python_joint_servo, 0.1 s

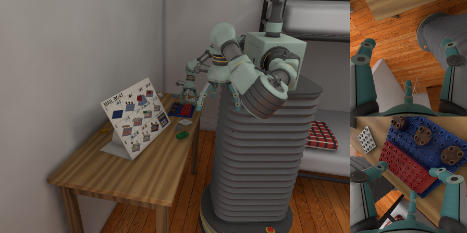R joints 57 82 -93 102 123 -50 117, 349 -403 46, 11 45 -88, -18 -87 -47, 92, tips 0 -57 147, 38 38 146, -37 38 146. L joints 86 63 -55 140 -124 145 -67, 300 285 343, 0 0 -100, 0 -100 0, 142, tips 0 82 147, 71 -41 147, -71 -41 147. Torso joints 339. Base. Camera 482 1143 714, -3 -90 -44, -100 2 2
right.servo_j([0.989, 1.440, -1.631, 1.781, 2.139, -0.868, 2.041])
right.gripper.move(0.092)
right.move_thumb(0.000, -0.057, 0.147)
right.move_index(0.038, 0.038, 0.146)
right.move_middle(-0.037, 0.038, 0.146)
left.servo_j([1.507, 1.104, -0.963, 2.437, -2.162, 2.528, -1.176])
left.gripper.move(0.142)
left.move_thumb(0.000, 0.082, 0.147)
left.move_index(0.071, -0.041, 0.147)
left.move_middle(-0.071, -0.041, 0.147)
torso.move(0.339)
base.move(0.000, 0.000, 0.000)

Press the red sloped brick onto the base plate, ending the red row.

right.servo_j([0.988, 1.437, -1.631, 1.779, 2.143, -0.866, 2.034])
right.gripper.move(0.078)
right.move_thumb(0.000, -0.059, 0.147)
right.move_index(0.029, 0.033, 0.146)
right.move_middle(-0.030, 0.037, 0.145)
